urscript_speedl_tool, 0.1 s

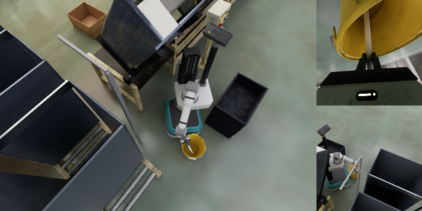R 298 2094 466, 45 67 -59, 88 -22 42, 17. Camera 2382, -2 90 43, 100 3 0

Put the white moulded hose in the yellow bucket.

speedl(in_tool([0.011, -0.003, 0.010, 0.00, 0.00, 0.00]), a=5)
rq_move(255)
